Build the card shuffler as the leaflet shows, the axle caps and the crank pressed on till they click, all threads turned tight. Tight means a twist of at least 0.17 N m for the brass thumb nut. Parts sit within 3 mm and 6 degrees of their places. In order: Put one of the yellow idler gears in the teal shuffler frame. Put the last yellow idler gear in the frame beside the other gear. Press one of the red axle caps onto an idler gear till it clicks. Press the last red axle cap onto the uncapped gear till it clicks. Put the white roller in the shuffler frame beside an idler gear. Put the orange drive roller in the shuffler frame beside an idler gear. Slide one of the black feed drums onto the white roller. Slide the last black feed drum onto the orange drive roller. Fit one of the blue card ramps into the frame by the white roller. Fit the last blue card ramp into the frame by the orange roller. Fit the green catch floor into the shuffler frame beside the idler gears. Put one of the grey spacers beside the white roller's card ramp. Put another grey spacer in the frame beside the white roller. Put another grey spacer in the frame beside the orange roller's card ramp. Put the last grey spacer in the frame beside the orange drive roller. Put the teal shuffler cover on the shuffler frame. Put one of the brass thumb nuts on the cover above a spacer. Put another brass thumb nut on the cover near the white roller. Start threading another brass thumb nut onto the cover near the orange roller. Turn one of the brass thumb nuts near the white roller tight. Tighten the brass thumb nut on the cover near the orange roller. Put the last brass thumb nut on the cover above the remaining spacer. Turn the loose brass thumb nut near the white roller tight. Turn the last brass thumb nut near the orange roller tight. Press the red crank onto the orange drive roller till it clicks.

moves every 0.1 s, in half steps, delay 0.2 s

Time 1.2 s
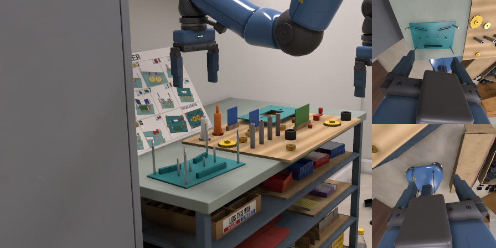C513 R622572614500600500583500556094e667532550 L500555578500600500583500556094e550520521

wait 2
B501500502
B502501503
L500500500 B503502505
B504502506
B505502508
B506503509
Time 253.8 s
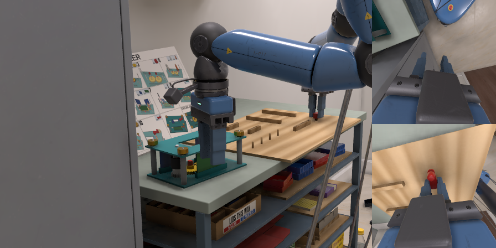C513 R603603688496600496578500437019e606521613 L505581507500600500537500407039e573528464

R455450451
R437468432500502500500
R431480424499504498500
R430482422499504498500
R428484423500504500500
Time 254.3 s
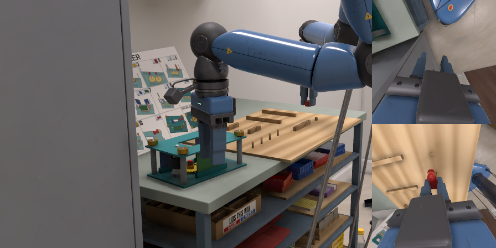C513 R590591673497600497577500436019e603528596 L505581507500600500537500407039e573528464

R430484422
R430484422500502500500
R430484422500504500500
R428482423500504500500
R428482423500504500500
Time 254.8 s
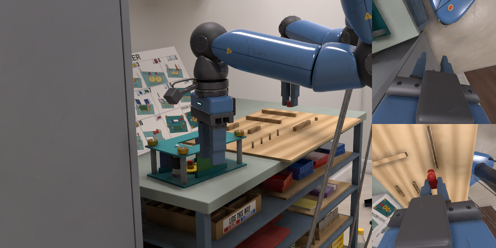C513 R571587652498600498574500433019e603531580 L505581507500600500537500407039e573528464

R428484423
R430484422498502501500
R430484422500504500500
R430484422500504500500
R428482423500504500500
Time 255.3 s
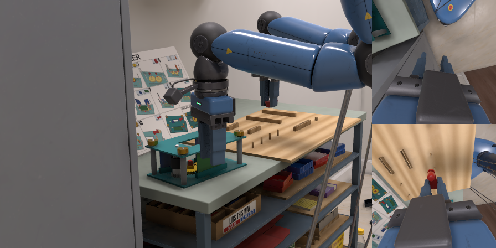C513 R551582631499600499572500431019e605532572 L505581507500600500537500407039e573528464

R428482423
R428482423500502500500
R428484423500504500500
R428484423
R427484422498504501500
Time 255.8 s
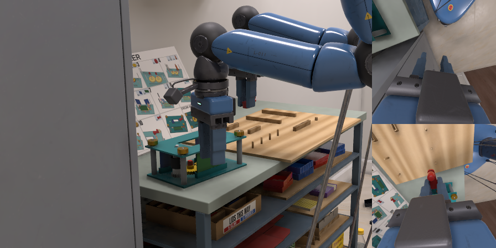C513 R532577610500600500570500429019e602532573 L505581507500600500537500407039e573528464

R428490423500504500500
R435500429
R449514445498502501500
R467522464
R484516482
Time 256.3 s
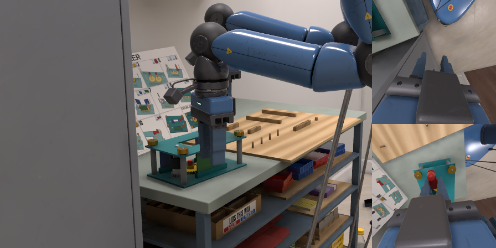C513 R514576591500600501568500427019e591531574 L505581507500600500537500407039e573528464

R495506496500500500500
hold
hold
R499512498500502500500
R500524497
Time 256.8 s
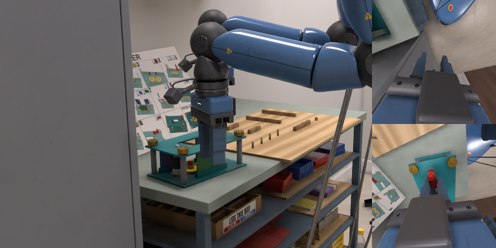C513 R512578589500600500568500427019e590530574 L505581507500600500537500407039e573528464

R502524499
R500520500502502499500
R500516500
R500516500
R500520500
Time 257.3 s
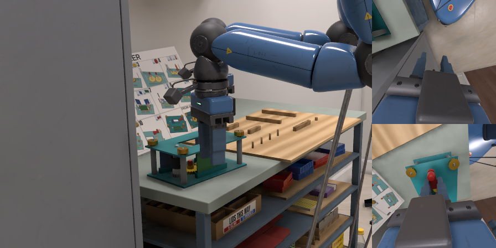C513 R512584588501600501567500425019e590530574 L505581507500600500537500407039e573528464

R502524499
R500522500
R503526500
R503526500
hold
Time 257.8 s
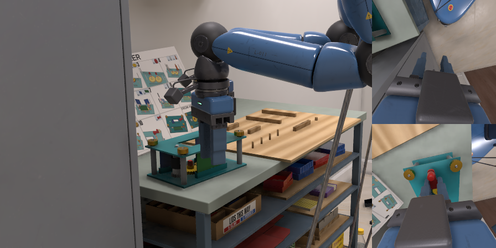C513 R512588588500600501567501425019e590530574 L505581506499600500537500407039e573528464

R503510500
R503500500
R503492500
R503486500
hold
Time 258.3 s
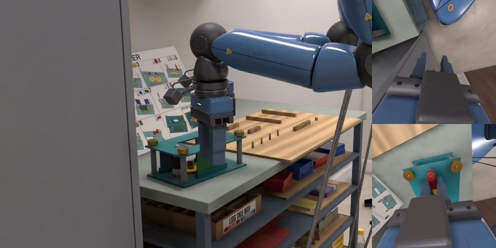C513 R512588588501600501567500425019e591531573 L505581507500600500537500407039e573528464

R500490500
hold
hold
hold
R500502500
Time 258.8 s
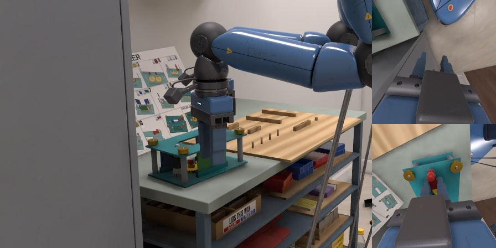C513 R512586588501600501567500425019e590531573 L505581507500600500537500407039e573528464

R500508500
hold
R500498497
hold
hold
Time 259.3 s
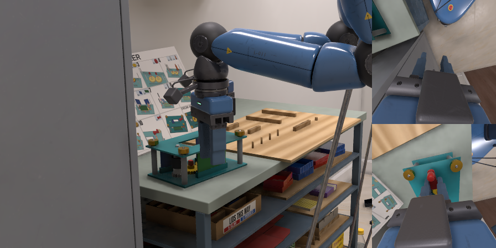C513 R512588589501600501567500425019e590530574 L505581507500600500537500407039e573528464

R500498500500500500526
hold
hold
hold
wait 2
R500496500
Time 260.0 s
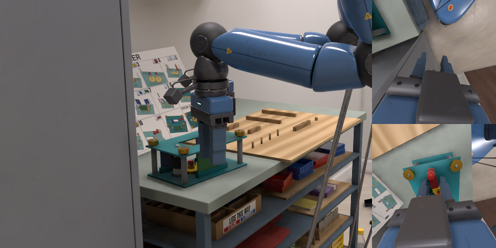C513 R512587588501600501567500425044e590530573 L505581507500600500537500407039e573528464

R502476499
R503454500
R513440508
R529440516
R551462527
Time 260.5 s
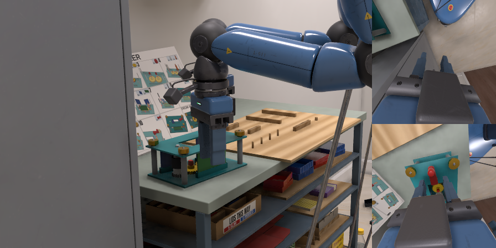C513 R513580589500600501567500425045e591531574 L505581507500600500537500407039e573528464

R565488537
R562500535
R547502525
R525500514
R508500504
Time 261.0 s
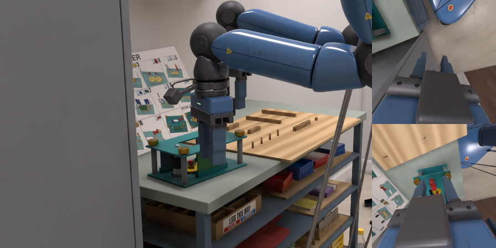C513 R527574597500600501567500425045e602532572 L505581507500600500537500407039e573528464

hold
hold
hold
R500500500
hold
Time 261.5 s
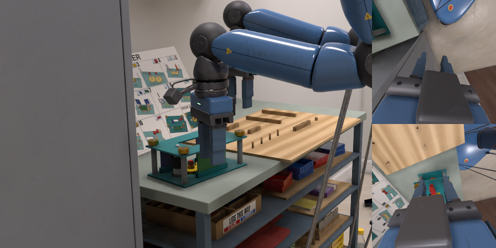C513 R529574598501600501567500425045e602532572 L505581507500600500537500407039e573528464

hold
hold
hold
hold
hold
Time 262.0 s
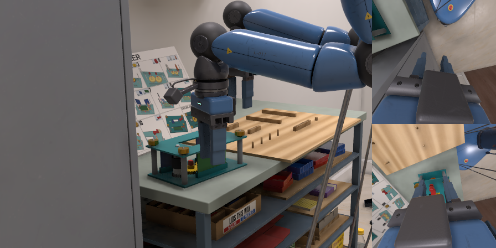C513 R529574598501600501567500425045e602532572 L505581507500600500537500407039e573528464

hold
hold
hold
hold
hold
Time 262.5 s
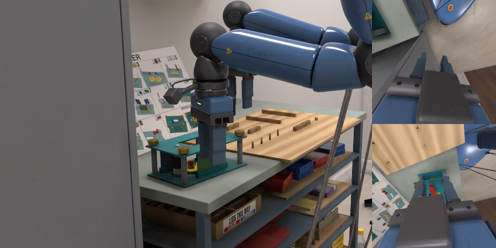C513 R529574598501600501567500425045e602532572 L505581507500600500537500407039e573528464

done
